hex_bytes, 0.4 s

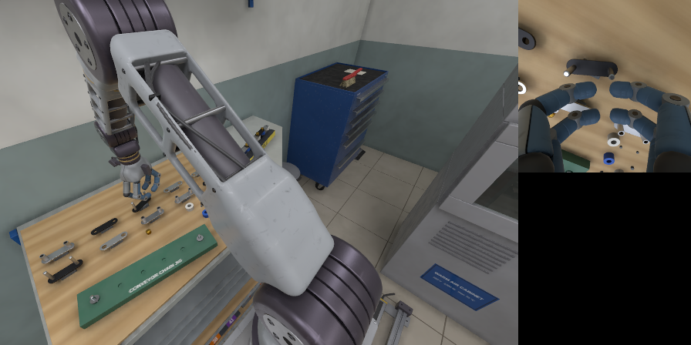R -395 534 518, 0 100 1, 25 -1 97, 14, tips 18 -16 131, 18 13 130, -18 14 130, -18 -14 130. Base. Camera 604, 0 65 76, 100 0 0

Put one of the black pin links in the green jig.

84B7D47E0804802457B9E8007EA80080080080080080D7FB8007F37FB800800800
